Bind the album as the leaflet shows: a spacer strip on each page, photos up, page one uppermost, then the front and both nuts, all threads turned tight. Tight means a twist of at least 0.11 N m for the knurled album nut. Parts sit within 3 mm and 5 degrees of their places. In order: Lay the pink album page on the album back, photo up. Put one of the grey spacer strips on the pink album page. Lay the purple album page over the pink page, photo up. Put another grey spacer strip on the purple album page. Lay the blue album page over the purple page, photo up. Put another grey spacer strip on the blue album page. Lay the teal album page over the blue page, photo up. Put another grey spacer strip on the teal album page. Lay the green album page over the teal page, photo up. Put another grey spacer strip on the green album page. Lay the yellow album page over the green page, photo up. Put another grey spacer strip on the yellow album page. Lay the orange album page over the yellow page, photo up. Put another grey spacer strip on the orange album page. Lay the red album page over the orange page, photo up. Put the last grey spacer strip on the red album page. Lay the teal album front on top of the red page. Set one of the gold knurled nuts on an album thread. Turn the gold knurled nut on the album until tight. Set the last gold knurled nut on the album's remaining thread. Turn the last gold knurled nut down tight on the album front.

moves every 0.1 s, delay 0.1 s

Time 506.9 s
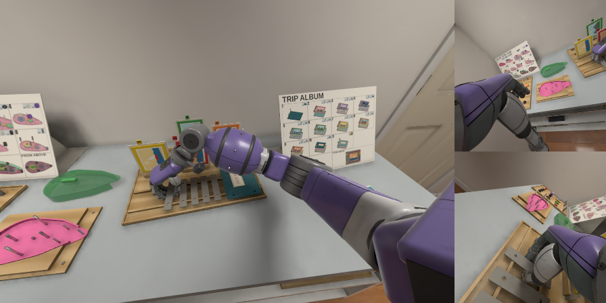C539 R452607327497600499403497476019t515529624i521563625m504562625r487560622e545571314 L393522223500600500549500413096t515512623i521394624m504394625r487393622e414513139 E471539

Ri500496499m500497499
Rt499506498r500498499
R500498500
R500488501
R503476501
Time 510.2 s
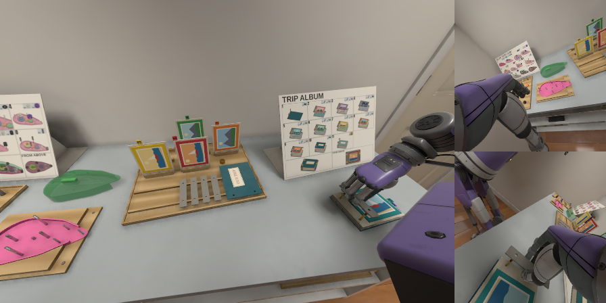C539 R591595315496600499404496474019t515529624i521563625m504562626r487559621e617510264 L393522223500600500549500413096t515512623i521394624m504394625r487393622e414513139 E471539

R499503499504495500500
R499504499504494500500
R500503499503496500500
R500503500
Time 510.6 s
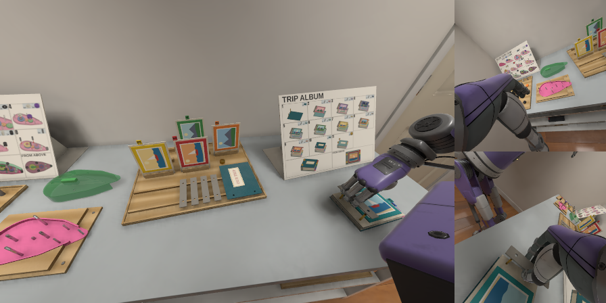C539 R590596315496600504406497467019t515529624i521563625m504562626r487559621e617511263 L393522223500600500549500413096t515512623i521394624m504394625r487393622e414513139 E471539

R500503500
R500503500
R500504500
R500504500
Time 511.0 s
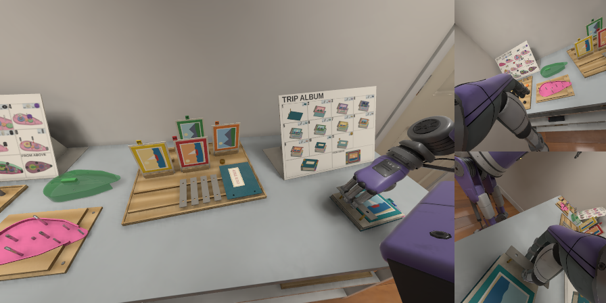C539 R590597315496600505406498466019t515529624i521563625m504562626r487559621e618511263 L393522223500600500549500413096t515512623i521394624m504394625r487393622e414513139 E471539

R500504500
hold
hold
hold
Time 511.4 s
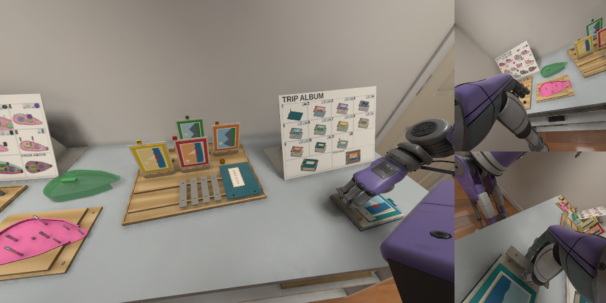C539 R590599315496600505406498466019t515529624i521563625m504562626r487559621e618512264 L393522223500600500549500413096t515512623i521394624m504394625r487393622e414513139 E471539

hold
Rt500503499i500498499r501500500
Rt499500500i500499500m500499500r500501500
Rt500499500i500501500m500501500
Rt500499500i500502500m500502500r499502500
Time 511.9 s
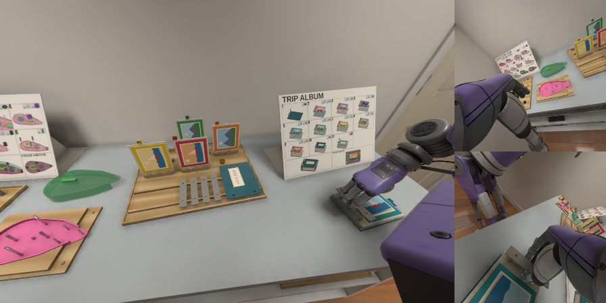C539 R590599315496600505406498466020t515528624i521564625m504563626r488559621e618512264 L393522223500600500549500413096t515512623i521394624m504394625r487393622e414513139 E471539

Rt500498500i500503500m500503500r500503500
Rt500497500i500503500m500504500r500503500
Rt500498500m500505500r500505500
Rm500503500r500507500
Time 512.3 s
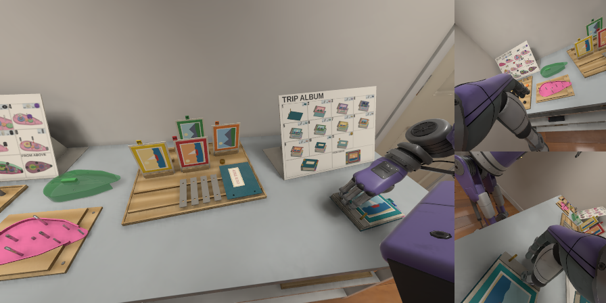C539 R590599315496600505406498466026t515526624i521567625m504566626r487562621e618512264 L393522223500600500549500413096t515512623i521394624m504394625r487393622e414513139 E471539

Ri500501500
hold
hold
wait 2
Re502505497
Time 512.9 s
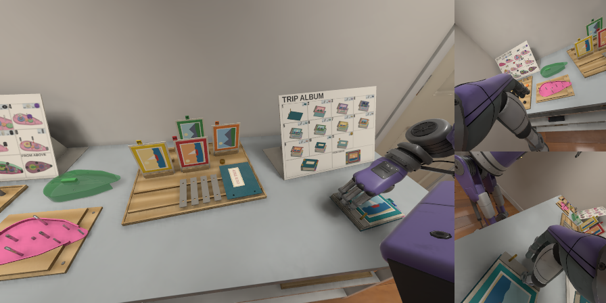C539 R590599315496600505406498466028t515525624i521568625m504569626r487569621e618512264 L393522223500600500549500413096t515512623i521394624m504394625r487393622e414513139 E471539

Re504510494
R500498500t500501500i500499500m500499499r500499500
R500487500e502502493
R498475501e501496490
